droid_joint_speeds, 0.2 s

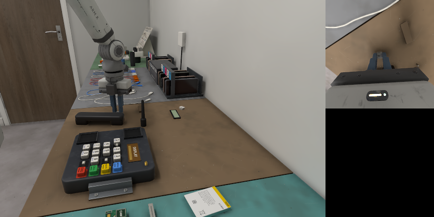R joints -25 40 108 0 31 -28, 524 218 19, 0 0 -100, 80 -59 0, 15. Torso joints 488. Base. Camera 370 -506 339, 39 83 -40, 90 -43 0

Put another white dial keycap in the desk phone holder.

[0.01, -0.08, 0.02, 0.00, 0.06, -0.01, 0.91, 0.000, 0.000, 0.000, 0.00]
